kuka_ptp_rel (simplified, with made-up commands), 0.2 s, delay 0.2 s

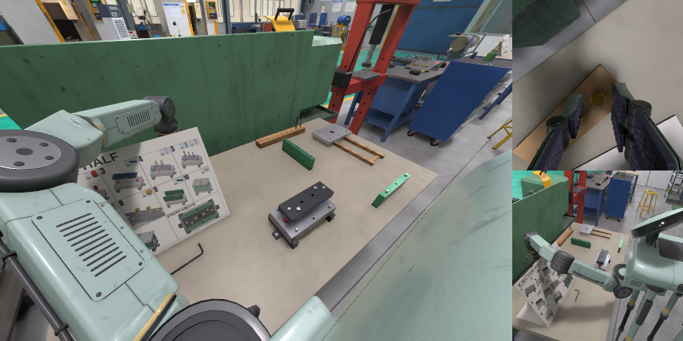R joints -25 118 112 75 56 78 -5, 822 -100 47, 0 0 -100, -58 -81 0, 30. Torso joints 619. Base. Camera 224 -48 504, 61 -42 -67, -57 -82 0

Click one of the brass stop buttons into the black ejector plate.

PTP_REL {A1 -0.01, A2 -0.22, A3 0.03, A4 0.19, A5 0.25, A6 -0.24, A7 -0.18}
